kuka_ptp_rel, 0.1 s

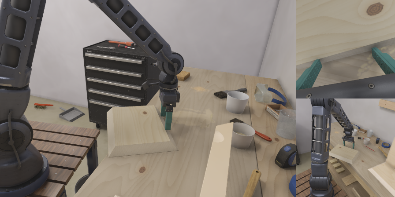R joints -49 15 -26 121 0 48 10, 642 141 1030, 1 -12 -99, -24 96 -12, 110. Camera 680 -585 1471, -13 89 -44, 99 17 4

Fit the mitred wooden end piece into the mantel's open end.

PTP_REL {A1 0.08, A2 -0.34, A3 0.83, A4 0.32, A5 -0.44, A6 -0.32, A7 -2.41}
GRIP(110.0)
